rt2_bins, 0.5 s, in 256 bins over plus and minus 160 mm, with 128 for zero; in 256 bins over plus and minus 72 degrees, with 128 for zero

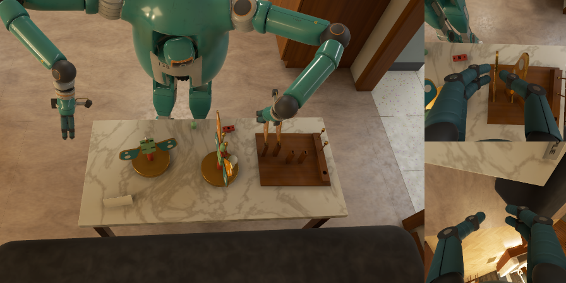R 429 -358 153, 41 -12 -91, 86 40 33, 35, tips 0 -26 145, 12 26 147, -12 25 147. L 306 367 169, -43 -4 -90, -10 100 0, 14, tips 0 15 144, 12 -16 146, -12 -15 146. Base. Camera 1024 142 1193, -50 2 -86, -7 100 6

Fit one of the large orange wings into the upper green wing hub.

0 128 128 128 128 128 128 185 128 128 128 128 128 128 128 128 128 128 128 122 128 128 128 250 128 124 129 128 133 129 128 134 129 128 128 128
